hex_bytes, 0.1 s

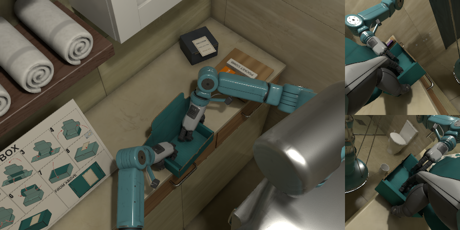R 32 1130 645, 6 100 8, -63 10 -77, 49, tips 16 13 124, 21 72 125, 4 82 124. L -69 1119 519, 2 100 3, -65 3 -76, 31, tips 15 -33 125, 21 -78 126, 4 -79 125. Base. Camera 2010, -3 84 54, 100 4 0

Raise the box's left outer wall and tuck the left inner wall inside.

8008008008008008007548008008007FF8178028067F3808800800815800800800B988007F1800800800800800800800800800800
